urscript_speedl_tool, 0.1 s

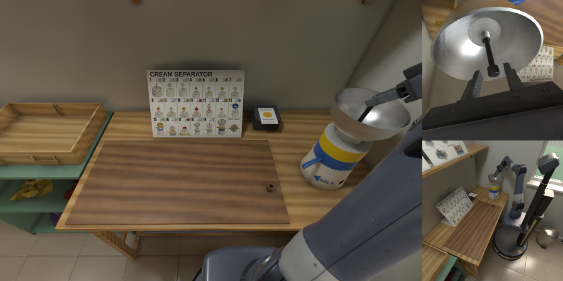R 451 316 436, -32 81 48, -84 -1 -54, 45. Base. Head 0 48. Camera 680, 0 74 67, 100 0 0

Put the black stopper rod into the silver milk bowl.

speedl(in_tool([0.000, 0.000, 0.000, 0.00, 0.00, 0.00]), a=5)
rq_move(147)
set_base([0.000, 0.000, 0.00])
set_head([0.00, 0.00])
